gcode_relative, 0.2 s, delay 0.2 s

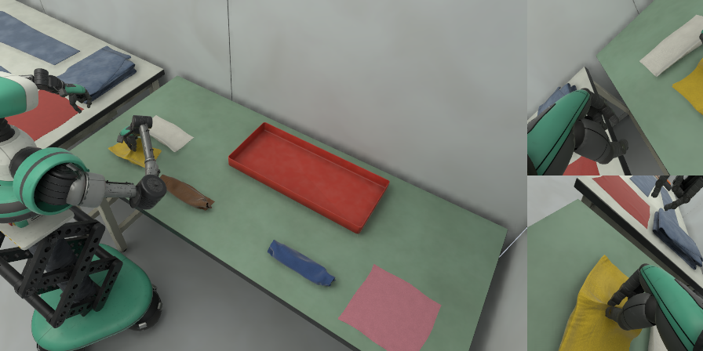R 461 25 37, 1 0 -100, 2 100 0, 0, tips 14 38 125, 16 52 126, 7 45 63, -10 43 56, -22 42 51. L 444 272 148, 0 -1 -100, -100 8 0, 16, tips 15 -25 125, 15 -68 125, 7 -44 74, -10 -40 66, -21 -39 60. Base. Camera -229 -1110 1274, 55 36 -76, 57 -82 3

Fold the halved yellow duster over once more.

T1 G91 G1 X-0.2 Y3.9 Z17.6 A0.7 B0.1 C0.0 S0.5
T2 G91 G1 X0.0 Y0.0 Z0.0 A0.0 B0.0 C0.0 S16.0
